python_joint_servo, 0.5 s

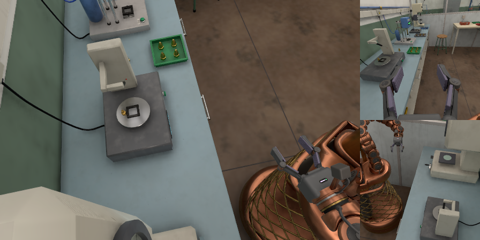R joints -7 -5 -15 34 -46 29 -65, 219 -252 1211, -32 -93 -18, -94 33 -3, 69. Torso joints 508. Camera 531 -252 1806, -24 -37 -90, -75 65 -7
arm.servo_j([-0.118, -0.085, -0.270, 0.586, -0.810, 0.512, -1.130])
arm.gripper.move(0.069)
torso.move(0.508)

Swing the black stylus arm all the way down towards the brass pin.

arm.servo_j([0.162, -0.088, -0.044, 0.524, -0.995, 0.522, -1.499])
arm.gripper.move(0.047)
